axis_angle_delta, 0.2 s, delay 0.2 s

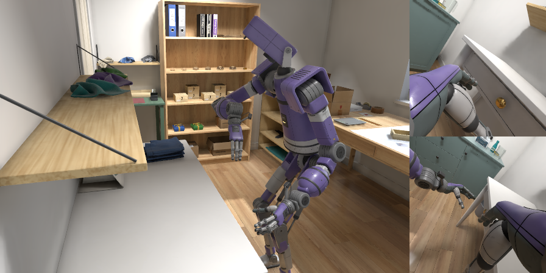R 325 72 910, 0 0 -100, 26 96 0, 96, tips 15 -12 123, 21 106 124, 4 106 126, -13 107 122. L 344 365 740, 90 -32 -30, -35 -94 -3, 96, tips 15 12 123, 21 -105 124, 4 -106 126, -13 -107 122. Base. Camera 827 1295 1460, -25 -91 -33, -97 26 2

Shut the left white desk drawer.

right position: -0.8 0.0 0.3; thumb: 0.0 0.0 0.1; index: 0.0 0.0 0.1; middle: 0.0 0.0 0.0; ring: 0.0 0.0 0.0
left position: -3.1 0.7 0.7; rotation: 0.90 0.29 -0.32 0.8; thumb: 0.0 -0.1 0.0; index: 0.0 0.0 0.0; middle: 0.0 0.0 0.0; ring: 0.0 0.1 0.0
base: 0.0 0.0 0.0
